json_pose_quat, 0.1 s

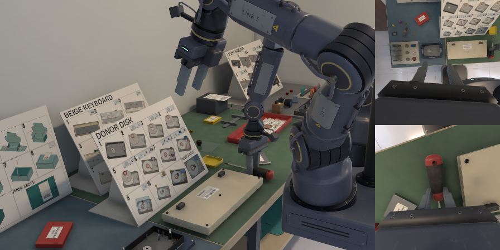R 404 -199 26, 0 0 -100, 19 98 0, 27. L 329 328 463, 38 -6 -92, -15 -99 0, 48. Base. Camera -234 1229 754, 50 -80 -34, -85 -53 -2
{"right": {"position": [0.404, -0.199, 0.026], "rotation": [0.002, 0.095, 0.995, -0.001], "gripper": 0.027}, "left": {"position": [0.329, 0.328, 0.463], "rotation": [0.013, 0.978, -0.075, 0.195], "gripper": 0.048}, "base": [0.000, 0.000, 0.000]}

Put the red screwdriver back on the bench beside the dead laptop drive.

{"right": {"position": [0.404, -0.201, 0.027], "gripper": 0.000}, "left": {"position": [0.329, 0.326, 0.462]}}
